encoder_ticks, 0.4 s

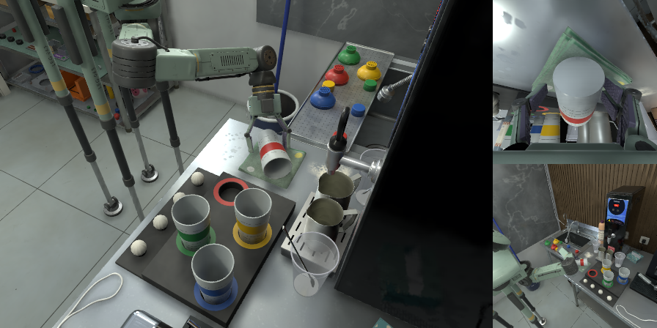R joints 51 108 -100 128 -114 93 -55, 704 -40 834, 42 -46 -78, 73 68 0, 92. Torso joints 613. Base. Camera 1066 -710 1578, -37 57 -73, 84 55 0
2630,3274,912,3500,753,3109,1422,92,613,0,0,2048

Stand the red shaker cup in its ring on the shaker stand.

2693,3246,979,3429,880,3050,1286,92,613,0,0,2048
